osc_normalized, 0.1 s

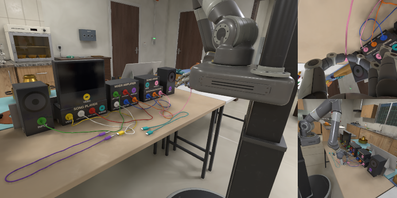R 313 -403 149, 49 -30 -82, 83 46 33, 4, tips 0 -18 159, 30 95 176, 0 9 161, -30 94 177. Base. Camera -7 718 437, 47 -82 -32, -86 -51 4

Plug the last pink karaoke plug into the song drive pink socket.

[0.083, 0.016, 0.013, 0.027, -0.042, 0.083, 1.00, 0.000, 0.000, 0.000, 0.000, 0.000, 0.000, 0.000, 0.000, 0.000, 0.000, 0.000, 0.000, 0.000, 0.000, 0.000]
